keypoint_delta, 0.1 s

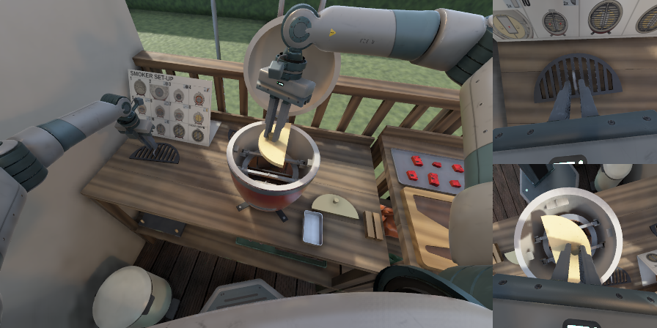R 73 394 411, -13 98 -16, -78 0 63, 17. L -428 654 611, 3 98 21, 99 0 -13, 17. Base. Head -9 52. Camera 719, 0 79 61, 100 0 0

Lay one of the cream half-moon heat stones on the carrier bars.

R459543502485500511511500490 L499500500 B500500500 E501500
